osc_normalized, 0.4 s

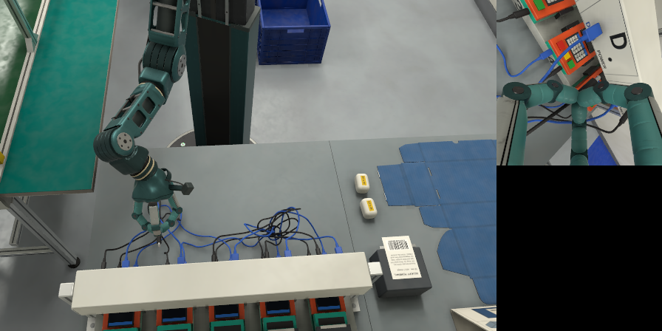R 592 141 187, 58 32 -75, 76 -55 35, 1, tips 0 -10 137, 6 3 133, -9 5 137. Base. Camera 868 428 1086, -50 -15 -85, -35 94 4

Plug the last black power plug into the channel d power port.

[0.174, 0.078, -0.079, 0.005, 0.060, -0.112, 1.00, 0.000, 0.018, -0.008, -0.013, -0.013, -0.016, 0.013, -0.010, -0.013, 0.000, 0.000, 0.000]
